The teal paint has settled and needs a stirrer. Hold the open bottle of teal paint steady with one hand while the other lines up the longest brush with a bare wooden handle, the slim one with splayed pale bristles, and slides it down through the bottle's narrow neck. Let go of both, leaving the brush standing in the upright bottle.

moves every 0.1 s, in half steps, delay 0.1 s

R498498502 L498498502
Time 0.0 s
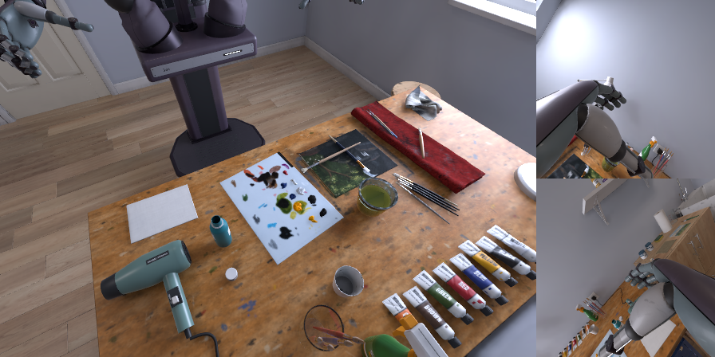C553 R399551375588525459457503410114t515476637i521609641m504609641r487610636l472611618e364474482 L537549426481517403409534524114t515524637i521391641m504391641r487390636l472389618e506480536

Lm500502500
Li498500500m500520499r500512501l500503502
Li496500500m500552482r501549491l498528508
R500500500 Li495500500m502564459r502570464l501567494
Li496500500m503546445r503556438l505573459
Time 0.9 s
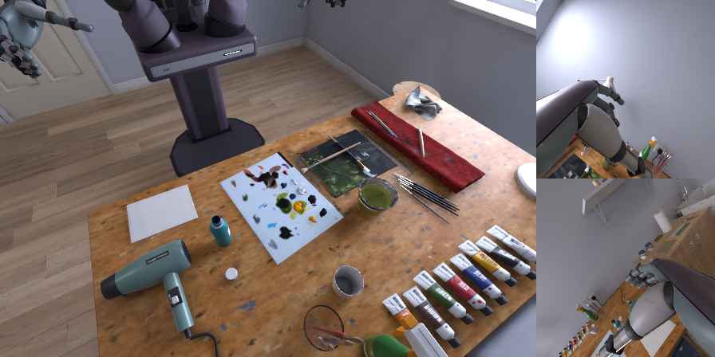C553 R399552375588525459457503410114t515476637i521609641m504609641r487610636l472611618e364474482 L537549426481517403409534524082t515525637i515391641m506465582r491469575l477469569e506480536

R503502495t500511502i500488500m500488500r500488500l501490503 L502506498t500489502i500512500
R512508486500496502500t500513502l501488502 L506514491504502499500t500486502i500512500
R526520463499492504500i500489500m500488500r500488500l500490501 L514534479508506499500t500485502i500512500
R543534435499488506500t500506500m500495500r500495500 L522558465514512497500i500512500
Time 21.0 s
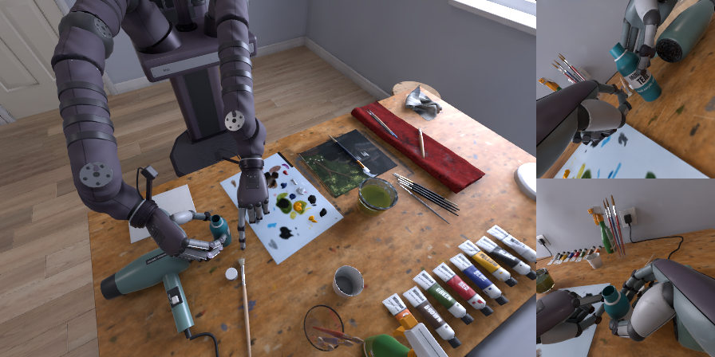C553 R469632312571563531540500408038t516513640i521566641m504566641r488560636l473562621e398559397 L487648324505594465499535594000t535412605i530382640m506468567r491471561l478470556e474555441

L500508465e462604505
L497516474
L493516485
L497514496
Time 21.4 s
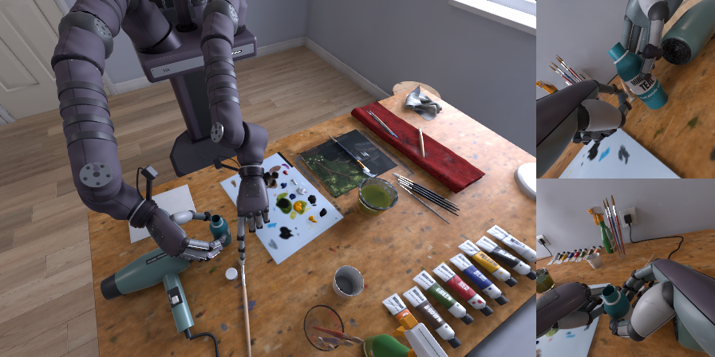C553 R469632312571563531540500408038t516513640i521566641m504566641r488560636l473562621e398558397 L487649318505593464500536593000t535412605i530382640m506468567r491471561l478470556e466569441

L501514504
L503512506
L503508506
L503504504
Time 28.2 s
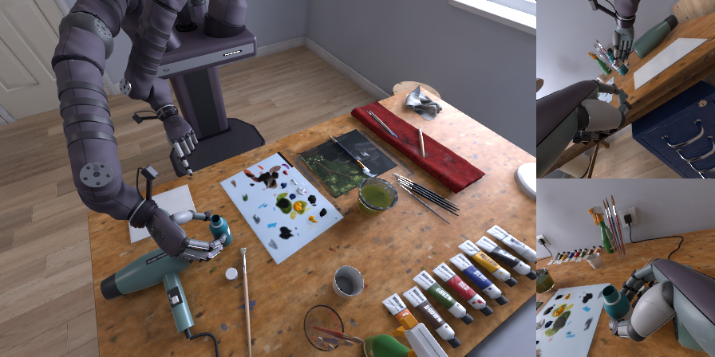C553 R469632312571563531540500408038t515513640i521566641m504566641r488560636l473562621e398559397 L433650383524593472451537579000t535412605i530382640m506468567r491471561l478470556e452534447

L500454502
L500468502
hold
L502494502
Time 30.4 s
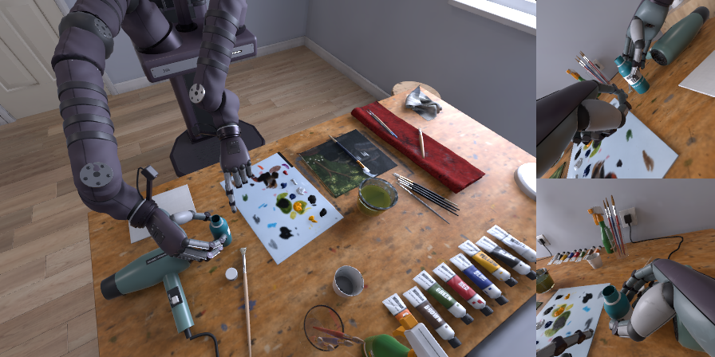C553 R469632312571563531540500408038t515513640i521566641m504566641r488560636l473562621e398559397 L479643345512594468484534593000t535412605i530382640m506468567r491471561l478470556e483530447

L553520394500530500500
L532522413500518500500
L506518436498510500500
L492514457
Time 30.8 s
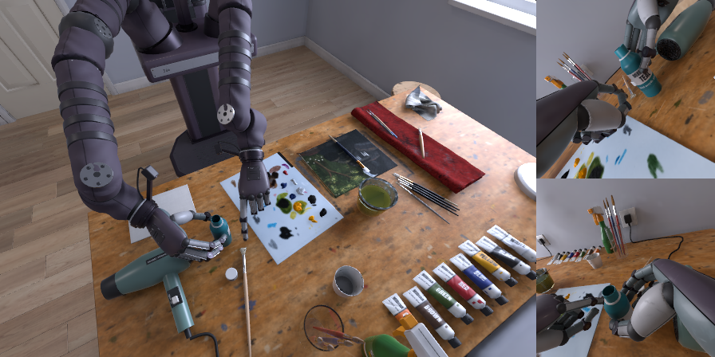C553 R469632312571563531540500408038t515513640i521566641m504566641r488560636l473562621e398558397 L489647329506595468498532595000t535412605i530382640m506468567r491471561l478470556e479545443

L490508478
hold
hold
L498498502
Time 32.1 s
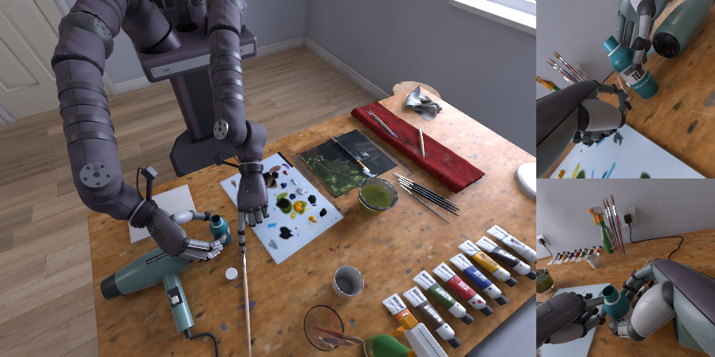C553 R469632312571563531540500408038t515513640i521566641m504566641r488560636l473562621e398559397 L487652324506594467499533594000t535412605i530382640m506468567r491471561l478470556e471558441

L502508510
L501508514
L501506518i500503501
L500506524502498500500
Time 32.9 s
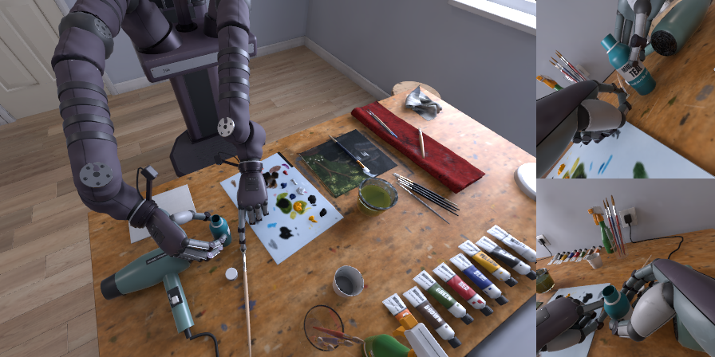C553 R469632312571563531540500408038t515513640i521566641m504566641r488560636l473562621e398559397 L487653326506594466499534594000t535412605i530379639m506468567r491471561l478470556e478555441

L493504540
L493502540502496500500i500505502
L491502540
L489502541502496500500
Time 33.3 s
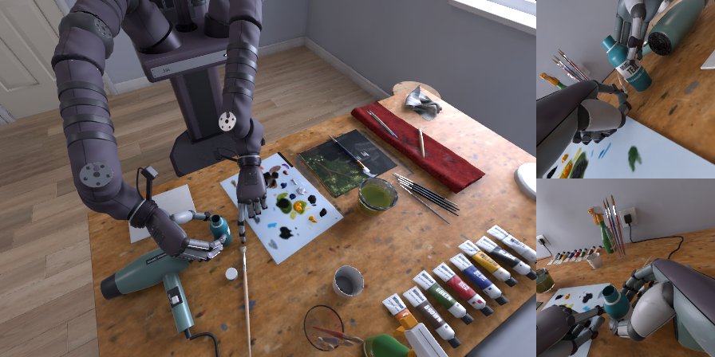C553 R469632312571563531540500408038t515513640i521566641m504566641r488560636l473562621e398559397 L486653331506594466497534594000t535412605i529383640m506468567r491471561l478470556e487550443

L489502541502496502500
L487502541502494502500
L487502539502494500500i500505501
L485502539502494500500
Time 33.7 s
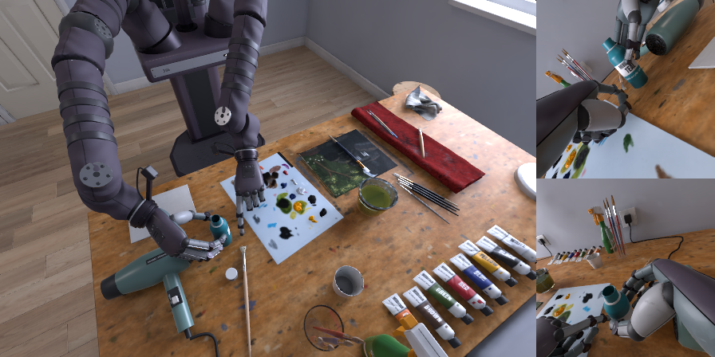C553 R469632312571563531540500408038t515513640i521566641m504566641r488560636l473562621e398559397 L484653336507594466495534594000t535412605i529383641m506468567r491471561l478470556e491546445

L485502537502494500500i500504501
L483502538502492500500
L480502536502492500500i500503501
L480502536502492500500i500503501
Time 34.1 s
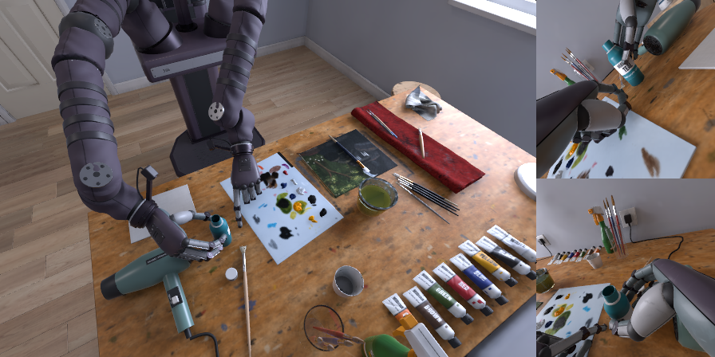C553 R469632312571563531540500408038t515513640i521566641m504566641r488560636l473562621e398559397 L482653342509594466491534594000t535412605i529384640m506468567r491471561l478470556e492543445

L482502532502492500500
L485502529502492500500
L486502523i500503501
L491502518
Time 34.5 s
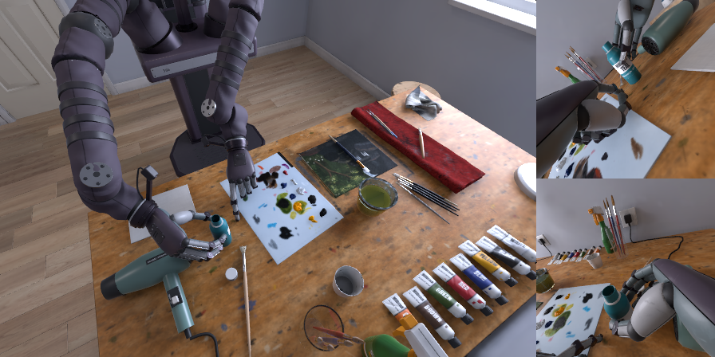C553 R469632312571563531540500408038t515513640i521566641m504566641r488560636l473562621e398559397 L479653347510594467487534593000t535412605i529383640m506468567r491471561l478470556e491541446

L494502511502498502500i500503501
hold
Li500503501
Li500503502
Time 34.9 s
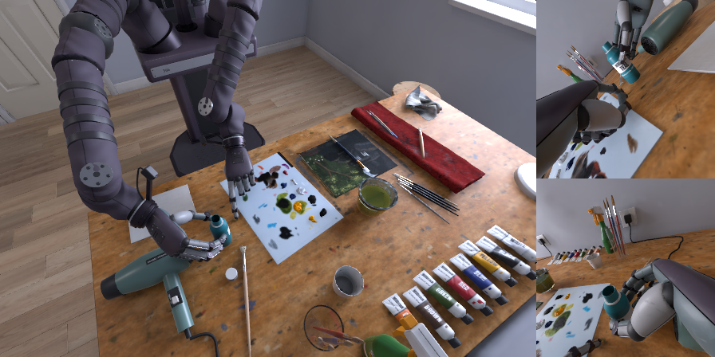C553 R469632312571563531540500408038t515513640i521566641m504566641r488560636l473562621e398559397 L478653348511594467485534593000t535412605i529382640m506468567r491471561l478470556e490540446

hold
L501494504
L502484502i500503501
L508468490502506500500i501502501
L519448472500512498500
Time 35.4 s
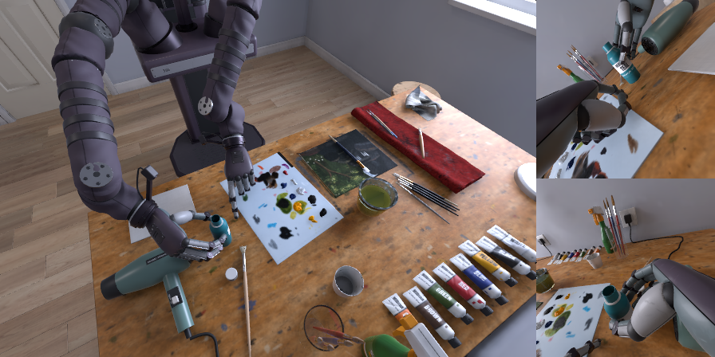C553 R469632312571563531540500408038t515513640i521566641m504566641r488560636l473562621e398559397 L478652349511594468485534593000t535412605i529383641m506468567r491471561l478470556e490539446

L532440451499522496500i500499499
L541448435499528496500
L542460421499532496500i499498499
L543476413497534496500
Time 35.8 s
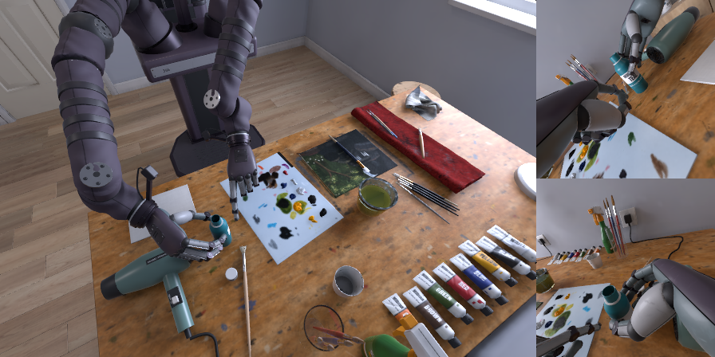C553 R469632312571563531540500408038t515513640i521566641m504566641r488560636l473562621e398559397 L481644342509594467495534594000t535412605i530384641m506468567r491471561l478470556e491536447

L534484412497534496500
L525492418497530496500
L516494432497524496500
L505498452498518498500
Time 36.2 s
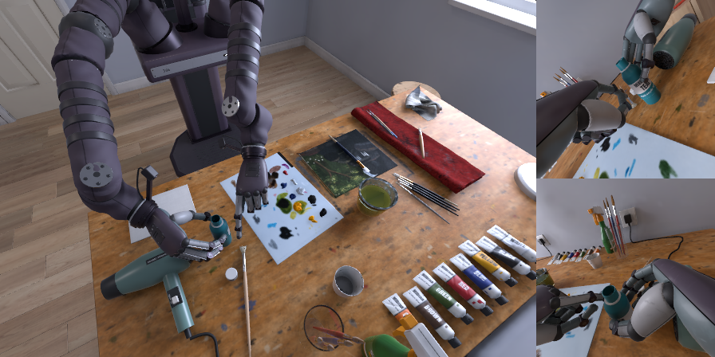C553 R469632312571563531540500408038t515513640i521566641m504566641r488560636l473562621e398559397 L488642327505594465513534593000t535412605i529382640m506468567r491471561l478470556e486545444

L503498471498512498500
hold
hold
hold
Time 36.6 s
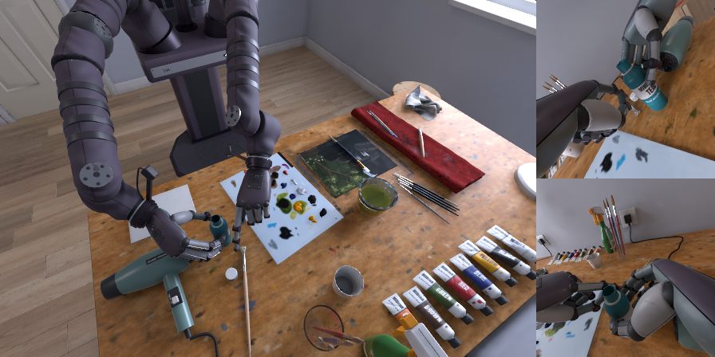C553 R469632312571563531540500408038t515513640i521566641m504566641r488560636l473562621e398558397 L488641320503593464522534591000t535412605i529382640m506468567r491471561l478470556e482555442

hold
hold
Li495499499m500500504
Lm501500504
Li495500500m500500504
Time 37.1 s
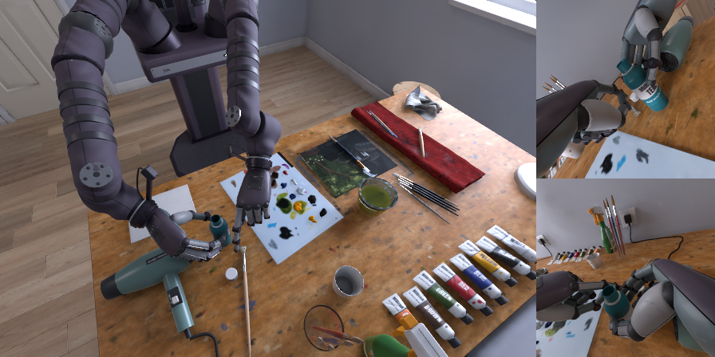C553 R469632312571563531540500408038t515513640i521566641m504566641r488560636l473562621e398559397 L488641320503593464522535591000t535412605i528382640m506469568r491471561l478470556e482556442

Li496502500m500500504
Lm499500504
Lm499500504
Li500503501m500500504
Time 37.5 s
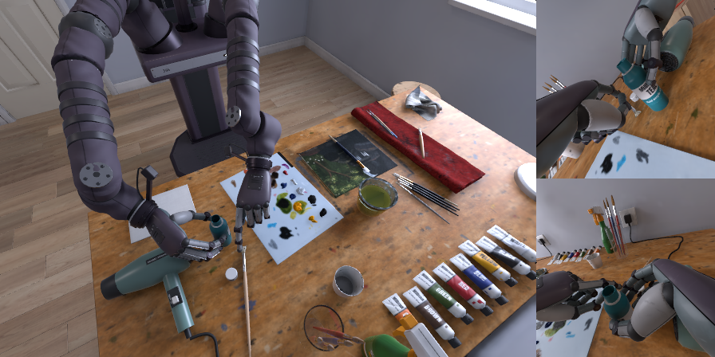C553 R469632312571563531540500408038t515513640i521566641m504566641r488560636l473562621e398559397 L488641320503593464522535591000t535412605i521383640m506469574r491471561l478470556e482556442

Lm500499504
Lm500499505
Li500501500m500499505
Lm500499505
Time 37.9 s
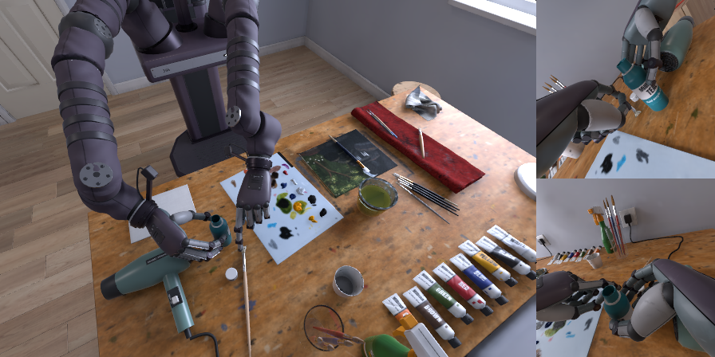C553 R469632312571563531540500408038t515513640i521566641m504566641r488560636l473562621e398559397 L488641320503593464522535591000t535412605i521386641m505468579r491471561l478470556e482556442

Li500501500m500499505
Li500501500m500499505
Li500502500m500499505
Lm500498505
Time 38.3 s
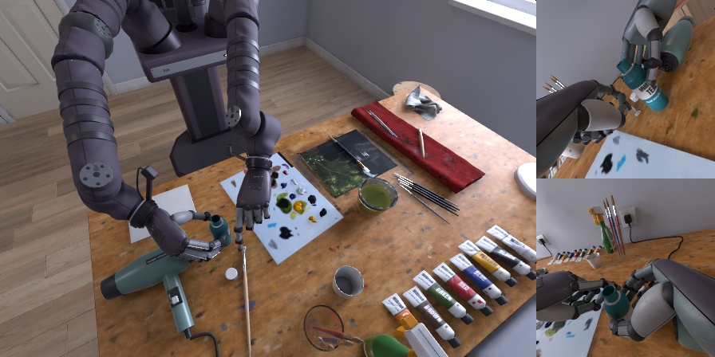C553 R469632312571563531540500408038t515513640i521566641m504566641r488560636l473562621e398559397 L488641320503593464522535591000t535412605i521387641m505467586r491471561l478470556e482556442

Li500502500m500498505
Lm500498505
Li500501500m500498505
Lm500498505
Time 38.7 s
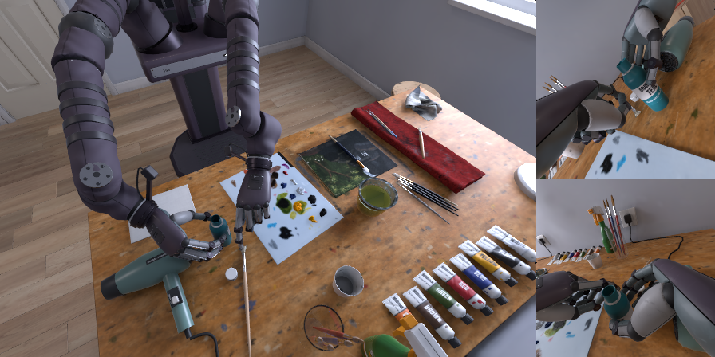C553 R469632312571563531540500408038t515513640i521566641m504566641r488560636l473562621e398559397 L488641320503593464522535591000t535412605i521390641m505465593r491471561l478470556e482556442

Lm500497505
Lm500497505
Lm500497505
Lm500497505
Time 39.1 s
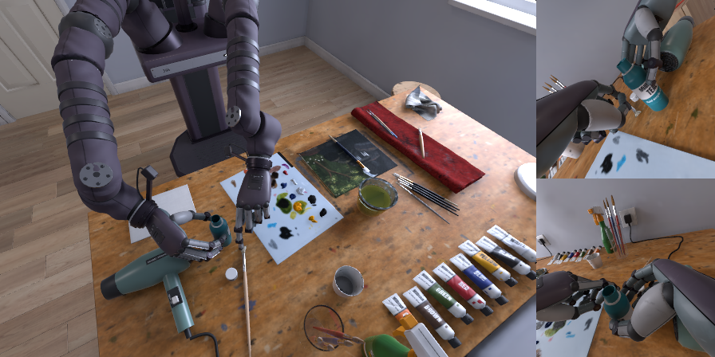C553 R469632312571563531540500408038t515513640i521566641m504566641r488560636l473562621e398559397 L488641320503593464522535591000t535412605i521391641m505461600r491471561l478470556e482556442

Lm500497505
Lm500497504
Lm500496504
Lm499496504
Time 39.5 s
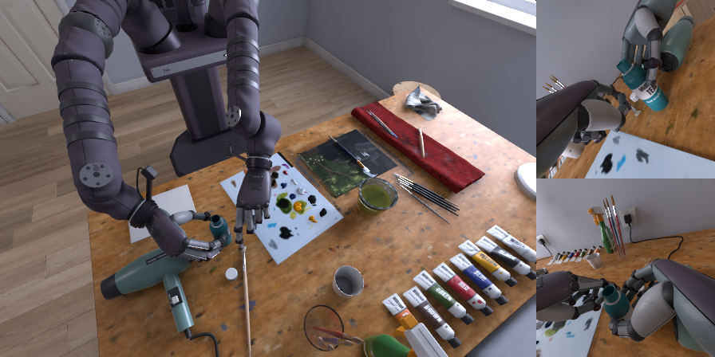C553 R469632312571563531540500408038t515513640i521566641m504566641r488560636l473562621e398559397 L488641320503593464522535591000t535412605i521391641m505457607r491471561l478470556e482556442

Lm500496504
Lm500496504
Lm500496504
Lm500496504
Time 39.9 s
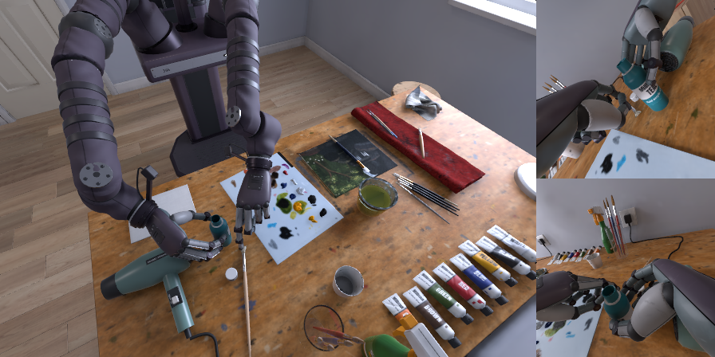C553 R469632312571563531540500408038t515513640i521566641m504566641r488560636l473562621e398559397 L488641320503593464522535591000t535412605i521391641m505452612r491471561l478470556e482556442

Lm500495504
Lm500495504
Lm500495504
Lm500495504
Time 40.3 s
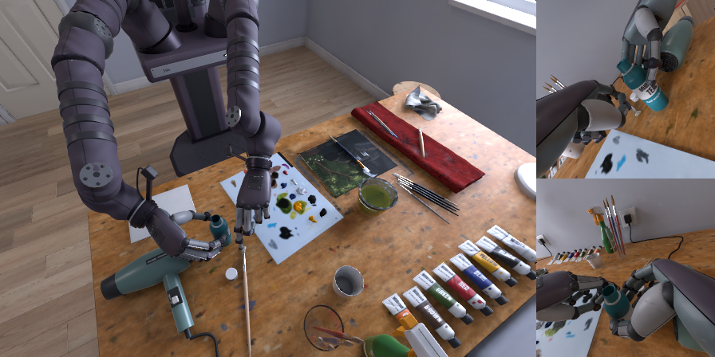C553 R469632312571563531540500408038t515513640i521566641m504566641r488560636l473562621e398559397 L488641320503593464522535591000t535412605i521391641m505447617r491471561l478470556e482556442

Lm500495503
Lm500495503
Lm500494503
Lm500494503
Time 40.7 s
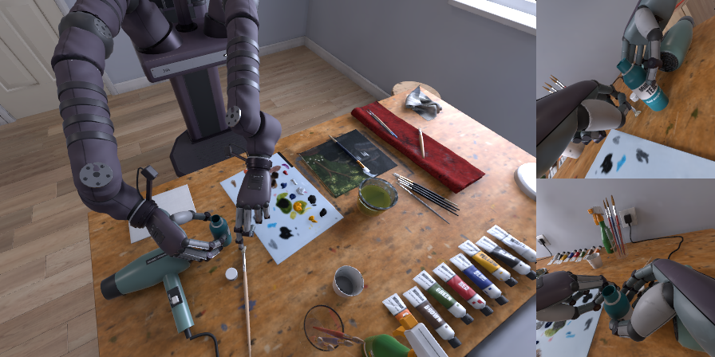C553 R469632312571563531540500408038t515513640i521566641m504566641r488560636l473562621e398559397 L488641320503593464522535591000t535412605i521391641m505439622r491471561l478470556e482556442

Lm500494503
Lm500494503
Lm500494503
Lm500494502
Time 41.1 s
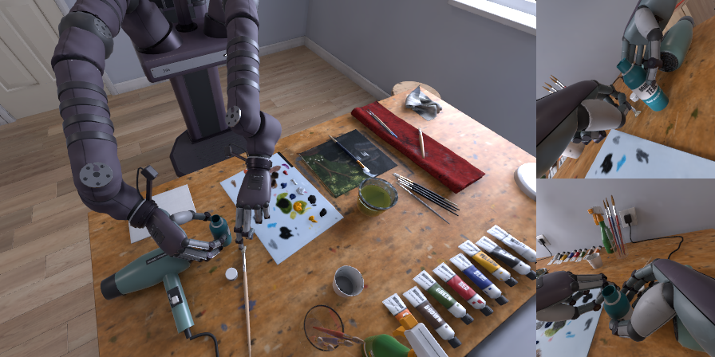C553 R469632312571563531540500408038t515513640i521566641m504566641r488560636l473562621e398559397 L488641320503593464522535591000t535412605i521391641m505431626r491471561l478470556e482556442

Lm500494502
Lm500494502
Lm500493502
Lm500493502
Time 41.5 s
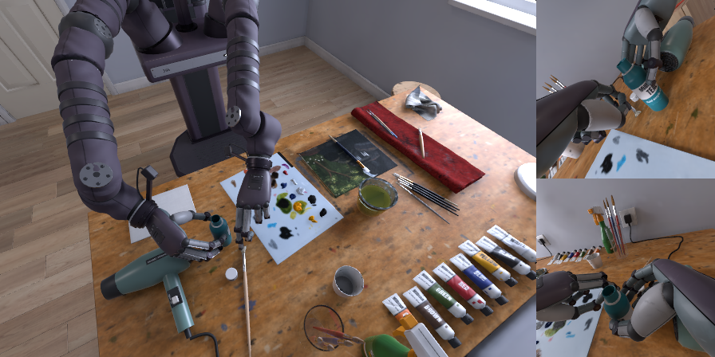C553 R469632312571563531540500408038t515513640i521566641m504566641r488560636l473562621e398559397 L488641320503593464522535591000t535412605i521391641m505423629r491471561l478470556e482556442

Lm499493502
Lm499493501
Lm500494501
Lm500496501
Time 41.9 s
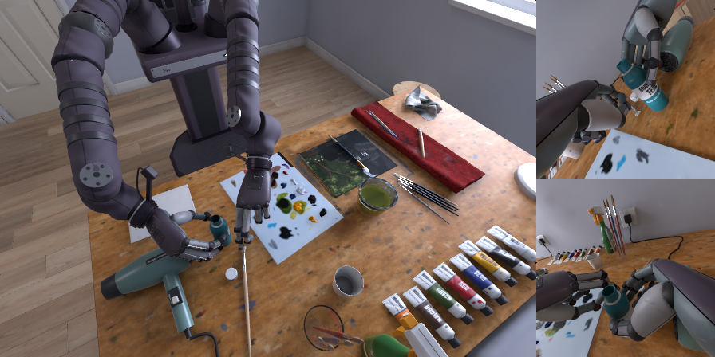C553 R469632312571563531540500408038t515513640i521566641m504566641r488560636l473562621e398559397 L488641320503593464522535591000t535412605i521391641m504414632r491471561l478470556e482556442

Lm500498502
Lm500498502
Lm500498502
Lm500497501
Lm500497501
Lm500498501
Lm500498501
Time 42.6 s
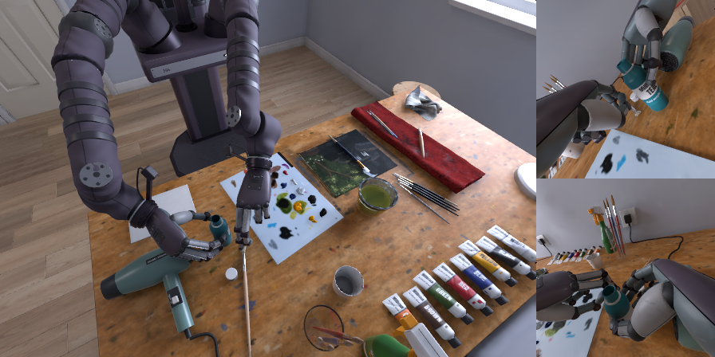C553 R469632312571563531540500408038t515513640i521566641m504566641r488560636l473562621e398559397 L488641320503593464522535591000t535412605i521391641m504405636r491471561l478470556e482556442

Lm500498501
Lm500498501
Lm500498501
Lm500498501
Lm500498501
Lm500498501
Lm500498501
Lm500498501
Lm500498501
Lm500498501
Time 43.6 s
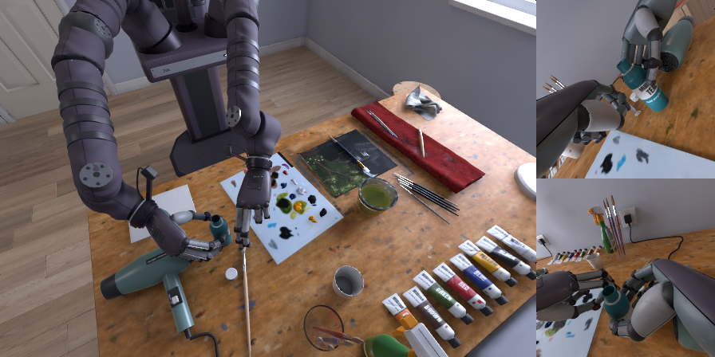C553 R469632312571563531540500408038t515513640i521566641m504566641r488560636l473562621e398559397 L488641320503593464522535591002t535412605i521391641m504400639r491471561l478470556e482556442

Lm500498501
hold
L501500504
L500504502500502500500
L500512500500504502500
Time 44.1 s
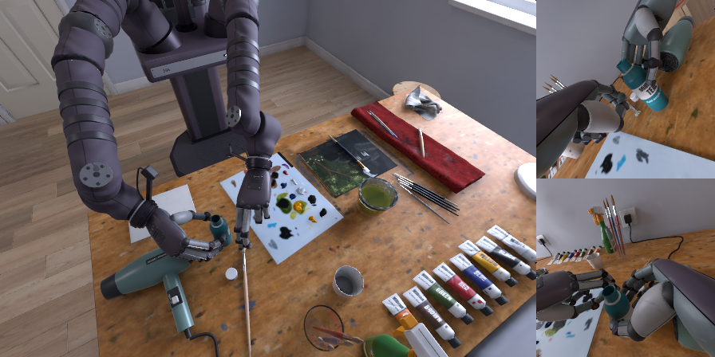C553 R469632312571563531540500408038t515513640i521566641m504566641r488560636l473562621e398559397 L488642320503593464522535591003t535412605i521391641m504397640r491471561l478470556e482556442

L499520496499508504500
L499528494499510504500
L499534496499510504500
L500532498499510504500
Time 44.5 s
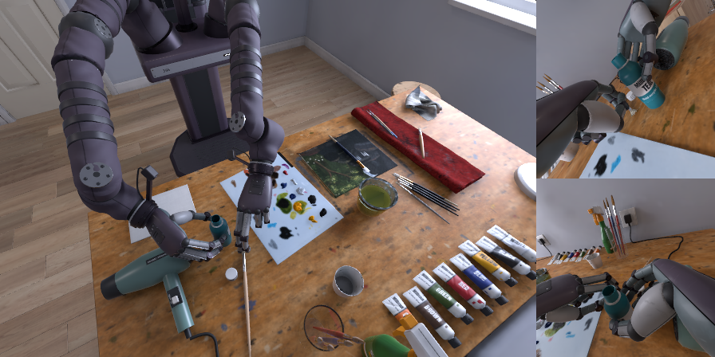C553 R469632312571563531540500408038t515513640i521566641m504566641r488560636l473562621e398559397 L488645318499593464525535590003t535412605i521391641m504397640r491471561l478470556e482562442

L500526502
L501518504
L501514504
L501512506
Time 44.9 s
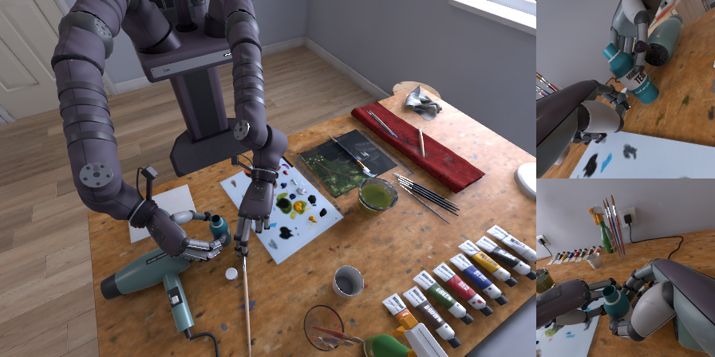C553 R469632312571563531540500408038t515513640i521566641m504566641r488560636l473562621e398558397 L488650318497593464528536589003t535412605i521391641m504397640r491471561l478470556e481574443

L499510506
L499506506
L499506506
L497504507m500500501e494512503
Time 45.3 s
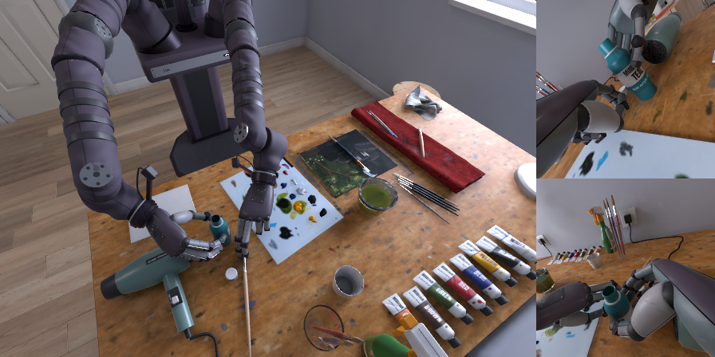C553 R469632312571563531540500408038t515513640i521566641m504566641r488560636l473562621e398559397 L488652317497593463528536589003t535412605i521390641m504397640r491471561l478470556e479580444

L496504509e507478497
L499504516m500501502e523446492
L500504524
L502504532502498500500
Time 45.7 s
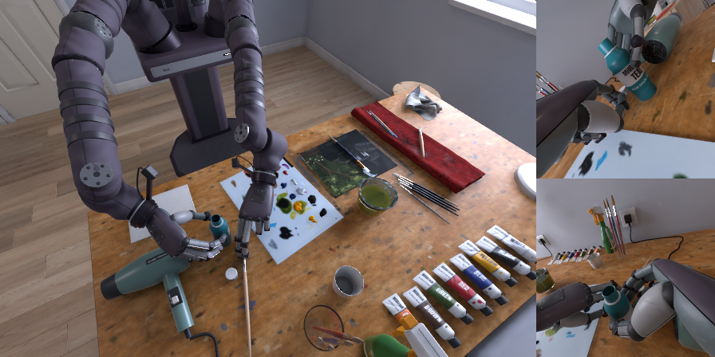C553 R469632312571563531540500408038t515513640i521566641m504566641r488560636l473562621e398559397 L488652318497593462527537589004t535412605i521390641m503395641r491471561l478470556e480578443

L501504538
L498502543502496500500i500501500m501504501
L496502543i499502500m501503501
L494502544504496499500
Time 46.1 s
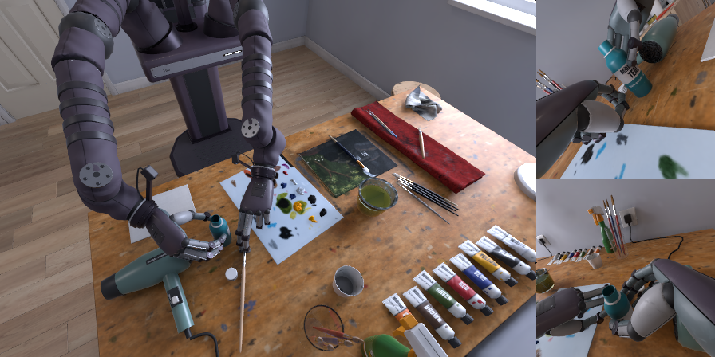C553 R469632312571563531540500408038t515513640i521566641m504566641r488560636l473562621e398559397 L488652322497592462526537589006t535412605i521390640m503392641r491471561l478470556e488565443

L493502538i499502500m500503501
L494502534i500502501m500503501
L495502525i500501501m500502501
L498502521
